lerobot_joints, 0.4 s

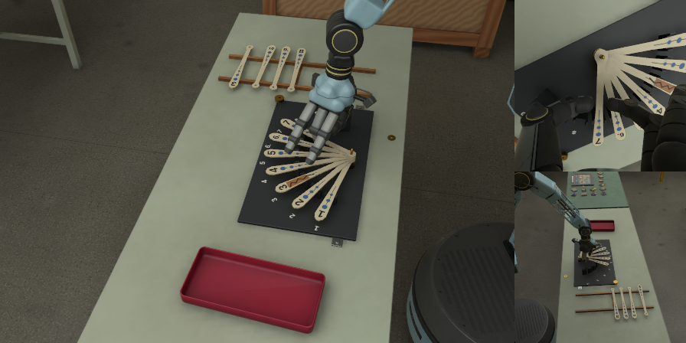R joints 27 29 16 120 -2 28 -56, 624 -99 63, 9 10 -99, 69 71 13, 20, tips 0 -23 158, 30 123 159, 0 20 160, -30 125 157. Torso joints 507. Camera 855 937 1008, -3 -70 -71, -100 8 -4
{"j1.pos": 26.9, "j2.pos": 29.3, "j3.pos": 16.3, "j4.pos": 120.0, "j5.pos": -2.4, "j6.pos": 27.9, "j7.pos": -56.4, "grip.pos": 13, "thumb_x.pos": 0.0, "thumb_y.pos": -22.7, "thumb_z.pos": 157.9, "index_x.pos": 30.3, "index_y.pos": 122.8, "index_z.pos": 158.8, "middle_x.pos": 0.0, "middle_y.pos": 20.3, "middle_z.pos": 159.8, "ring_x.pos": -30.3, "ring_y.pos": 124.7, "ring_z.pos": 156.8, "t1.pos": 506.6}

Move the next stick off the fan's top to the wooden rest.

{"j1.pos": 27.3, "j2.pos": 30.4, "j3.pos": 16.9, "j4.pos": 120.1, "j5.pos": -2.4, "j6.pos": 26.9, "j7.pos": -57.4, "grip.pos": 13, "thumb_x.pos": 0.0, "thumb_y.pos": -23.3, "thumb_z.pos": 157.9, "index_x.pos": 30.3, "index_y.pos": 125.2, "index_z.pos": 156.4, "middle_x.pos": 0.0, "middle_y.pos": 20.4, "middle_z.pos": 159.7, "ring_x.pos": -30.3, "ring_y.pos": 124.8, "ring_z.pos": 156.6, "t1.pos": 506.7}
